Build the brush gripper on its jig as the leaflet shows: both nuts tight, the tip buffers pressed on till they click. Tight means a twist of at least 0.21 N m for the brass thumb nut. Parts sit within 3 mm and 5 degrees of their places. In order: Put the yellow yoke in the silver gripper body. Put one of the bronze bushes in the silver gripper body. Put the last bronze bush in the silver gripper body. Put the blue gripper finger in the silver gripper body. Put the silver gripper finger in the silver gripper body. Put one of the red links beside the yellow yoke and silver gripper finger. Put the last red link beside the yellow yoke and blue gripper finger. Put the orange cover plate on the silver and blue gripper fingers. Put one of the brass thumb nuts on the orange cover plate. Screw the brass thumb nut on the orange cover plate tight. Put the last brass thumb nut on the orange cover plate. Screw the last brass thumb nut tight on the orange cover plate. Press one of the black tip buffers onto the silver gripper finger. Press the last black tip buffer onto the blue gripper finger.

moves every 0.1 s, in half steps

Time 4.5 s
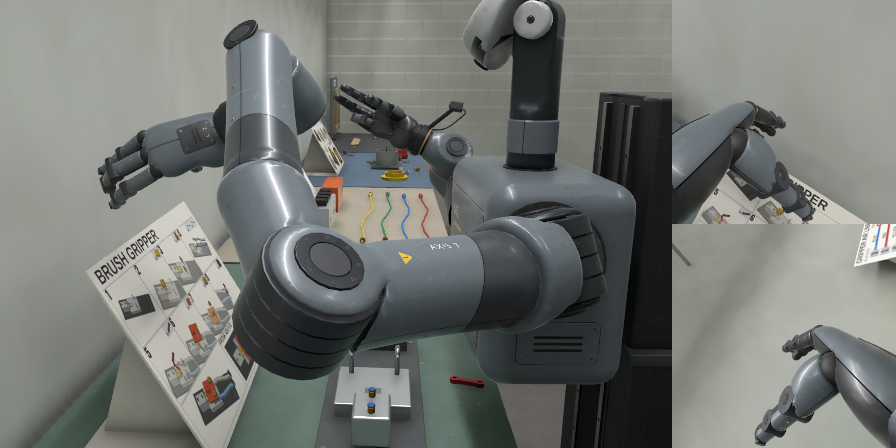C514 R513513582428444459451499587096t517487622i529606623m506607625r487540567e602610542 L442534467453554569581496558096t517513622i529394623m506393625r482393621e494543368

R505452573394448565500e490490541
R495482599382446562500e490486544
R478520618372444559500e491484543
R461560628365446554500
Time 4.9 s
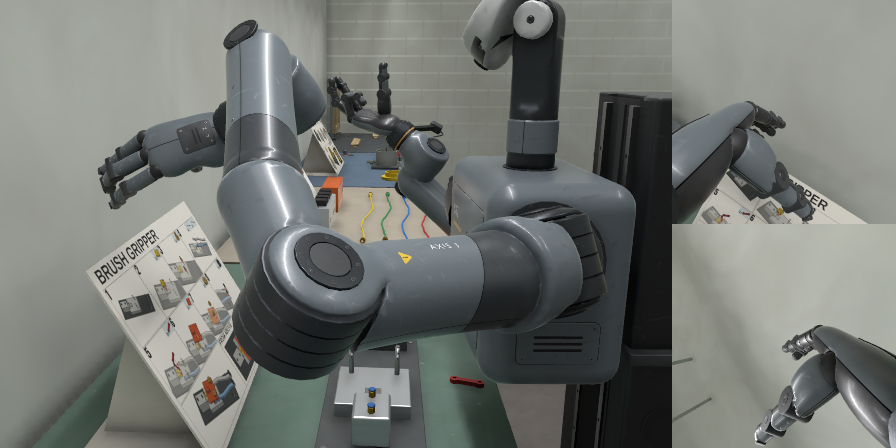C514 R514507603473404507415527545096t517487622i529606623m506607625r487540567e599607551 L442534467453554569581496558096t517513622i529394623m506393625r482393621e494544368

R444596625361452550500
R440620609363458546500e491478539
R441632586368466542500e495476535
R446634563374476540500e497476534
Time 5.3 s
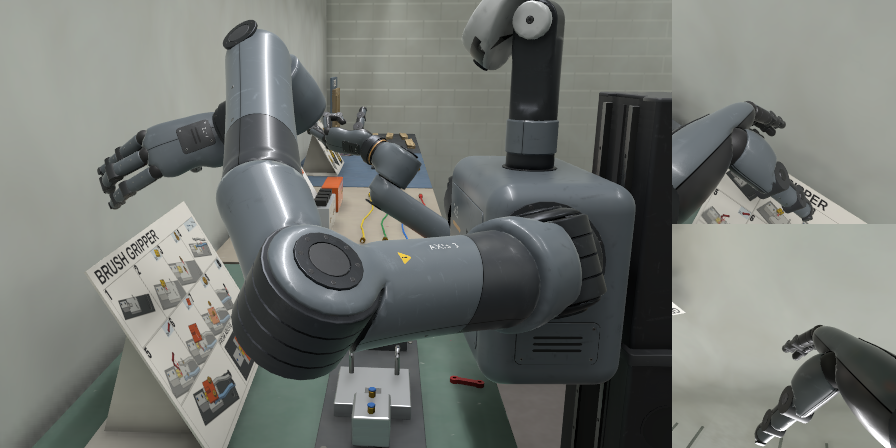C514 R502531630486445583401511491096t517487622i529606623m506607625r487540567e597604559 L442534467453554569581496558096t517513622i529394623m506393625r482393621e494544368

R451632542381484540500e495478531
R457624526389490537500e495478528
R464614511395498535500e494480526
R469604498403504532500e493482525
